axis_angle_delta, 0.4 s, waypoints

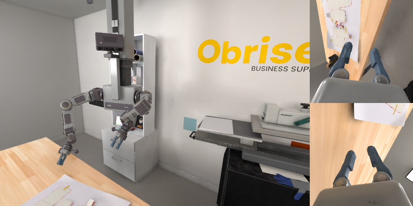R 424 -279 994, 70 5 -71, 65 36 66, 26. L 289 96 1132, 60 -26 -76, -71 26 -65, 39. Base. Camera 1124 674 1671, -92 -32 -22, -33 94 1

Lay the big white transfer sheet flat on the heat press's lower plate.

right position: -0.3 0.7 -0.4; rotation: 0.81 -0.58 -0.01 4.6
left position: 0.1 1.6 -3.7; rotation: -0.17 -0.98 0.13 4.5; gripper: 3.6
base: 0.0 0.0 0.0
